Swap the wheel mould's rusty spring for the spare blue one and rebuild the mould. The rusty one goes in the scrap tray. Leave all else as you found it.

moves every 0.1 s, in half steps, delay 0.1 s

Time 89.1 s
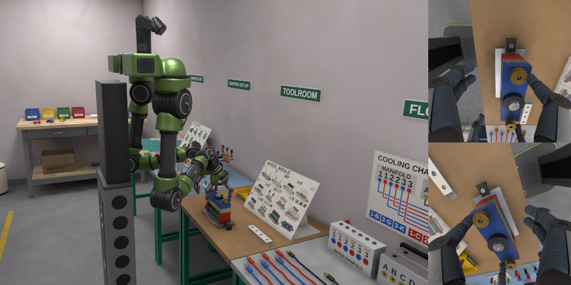C513 R508664631500600500401500487088t500445645i512550646m488550647e454630554 L493665665500600500593500536088t500555645i512450647m488450647e393629670

R444500481500494500500t500505500 L450498470500492500500t500496500
R443498512500492500500t500507501 L443498498500492500500t500495500
R460498537500492500500t500508501 L452500526500490500500t500493500
R485498557500490500500 L472502551500488502500
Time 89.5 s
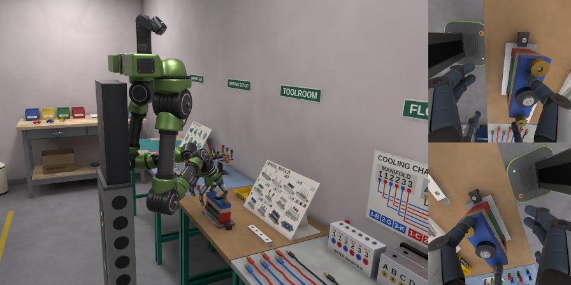C513 R500664629500600500401500484083t500450646i512550646m488550647e453629549 L486664661501600500592499540084t500550645i512450647m488450647e387627673

R514500557500490500500 L501502557498488500500
R539502538500490500500t500499500 L528502546498490500500t500501501
R552502509500492502500t500496500 L548500520500490500500t500504501
R551500479500492500500t500495500 L555500491500492500500t500505500
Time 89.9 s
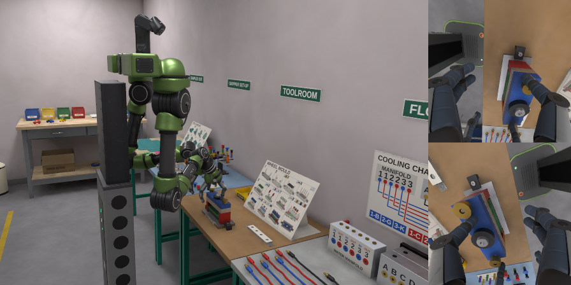C513 R504664637500600499402500478080t500453646i512550646m488550647e455630556 L487665670500600499589500546080t500547646i512450647m488450647e388628670

R537500455502494500500 L549498465502492500500
R518500436500494500500t500494499 L533498444500492500500t500505499
R489500435500494500500 L505498436500494500500
R463500449500494500500t500502500 L476498443500494500500
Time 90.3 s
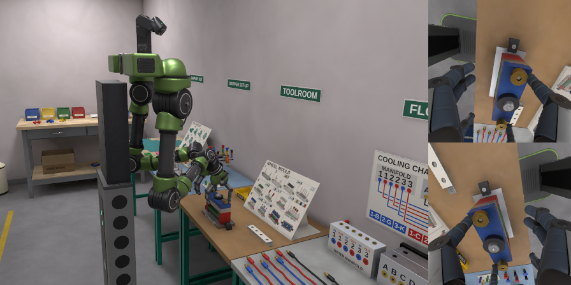C513 R509665630499600500404499474090t500443645i512550646m488550647e452629551 L494665663500600499586500551089t500556645i512450647m488450647e397629671

R447500476500494498500t500504500 L456500465500492500500t500497501
R444500505500494500500t500506501 L446500493500492500500t500496501
R457500532500492500500t500507501 L453500520500490500500t500494501
R477498555t500508501 L465502546500490502500t500494500
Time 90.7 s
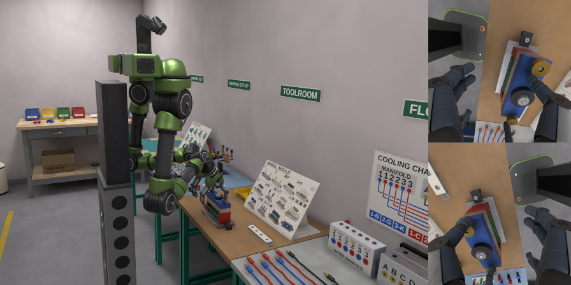C513 R501665626500600500404500472085t500448645i512550646m488550647e451628546 L488664658501600500585500553085t500552646i512450647m488450647e392628674

R502500562500488500500 L490502561500488502500
R530500548 L520502556500488500500
R550502520500490502500t500497500 L544502531500490500500t500504500
R555502487500492502500t500496500 L557500502500490500500t500504500
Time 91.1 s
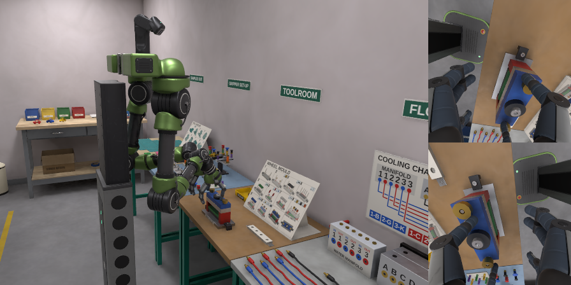C513 R504665636500600499406500466079t500454646i512550646m488550647e454630553 L488665668500600499581500559080t500547646i512450647m488450647e391628671

R544500460500492500500t500494500 L552500473500492500500t500506500
R524500439500492500500t500494499 L540498451500492500500
R497500436500494500500t500498499 L516498438500494500500t500501500
R468500445500494500500t500501500 L486498442502492500500
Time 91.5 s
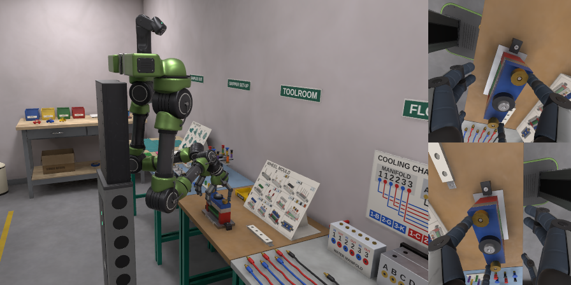C513 R510665629499600500408499461089t500444645i512550646m488550647e450629550 L495665662500600499577500563090t500556645i512450647m488450647e400630671

R450500470500494498500t500504501 L460498458500492500500t500496500
R443500498500494498500t500506501 L447500485500492500500t500496500
R452500526500492500500t500507501 L450500515500492500500t500494501
R470500552500490502500t500507501 L460502541500490500500
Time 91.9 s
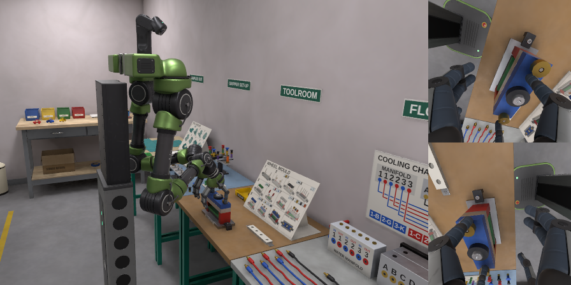C513 R503665624501600500409500459085t500448645i512550646m488550647e448627543 L489665656500600500575500566085t500551645i512450647m488450647e396629673

R496500561500488502500t500503500 L483502556500488500500t500498500
R525500551500490500500 L511502555498488500500t500501500
R547500527500490500500t500497500 L541500538500490500500t500503500
R558500496500492500500t500494500 L559500512500492500500t500503500
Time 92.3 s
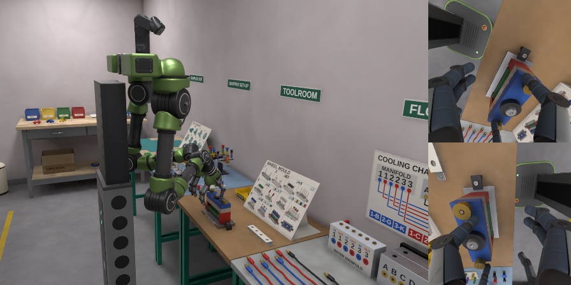C513 R504665634500600500411500454078t500455646i512550646m488550647e452629550 L488665666500600499571500571081t500547646i512450647m488450647e394629672

R551500479500494500500t500492500 L556500497502494500500t500505500
R534502476t500493499 L539498489500496500500t500505499
Rt500497500
Rt500499500
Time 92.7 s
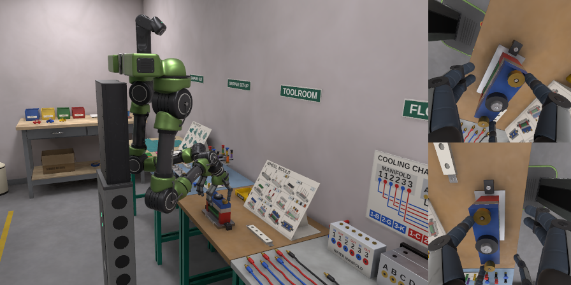C513 R511665631500600500413500451086t500447645i512550646m488550647e451629552 L496665665500600499568501573086t500553645i512450647m488450647e402630670

Rt500501500 Lt500499500
Rt500502500
R496498503500500500500
hold
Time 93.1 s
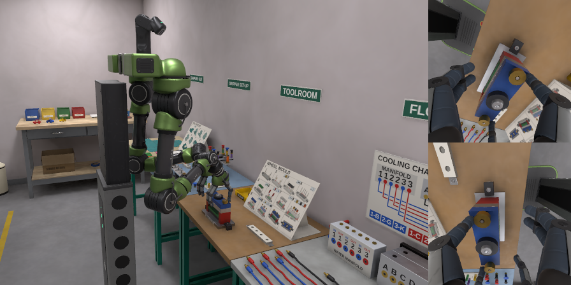C513 R511665631500600500413500451086t500447645i512550646m488550647e450629552 L496665665500600499568500573086t500552645i512450647m488450647e402630670

L500500500
hold
Rt500502500
hold
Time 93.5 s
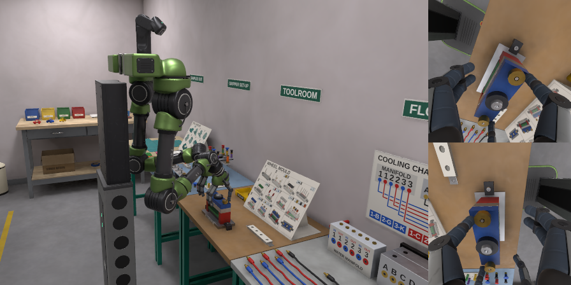C513 R511665631500600500413500451085t500448645i512550646m488550647e450629552 L496665665500600499568500573085t500552645i512450647m488450647e402630670

L498500500
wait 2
R496500478 L502498477
R491500459 L503498457
R477500449 L493498446
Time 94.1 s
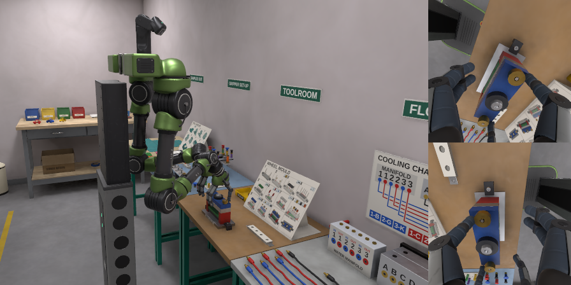C513 R511665630500600500413500451086t500447645i512550646m488550647e449629550 L496665664500600499568500573086t500553645i512450647m488450647e403630670

R460500456t500504501 L473500450
R446500481t500506501 L454500469t500495501
R441500510t500508501 L442500494t500493501
R454500538t500509501 L444500526t500492501
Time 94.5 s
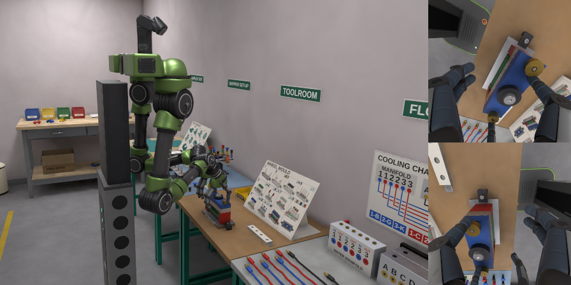C513 R506665623500600499412500452088t500445645i512550646m488550647e446627543 L494665656501600500569500572089t500555645i512450647m488450647e400630672

R470500560 L456500552
R496500560 L488502563t500499500
R518500544t500498500 L520502556t500502500
R554500517t500496499 L546502531t500504500
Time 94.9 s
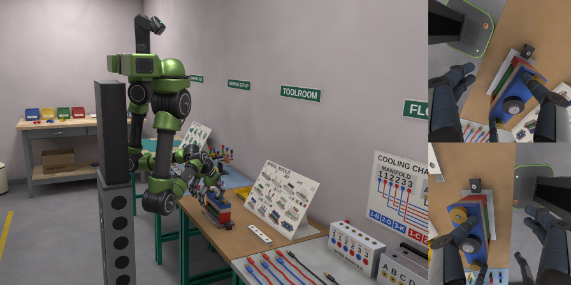C513 R501665632501600499413500451080t500453646i512550646m488550647e451628548 L487665663500600499569500573080t500547646i512450647m488450647e395629672

R577500497t500496499 L558500506t500505500
R567500489t500496499 L546498494t500506500
Rt500497500
Lt500502500
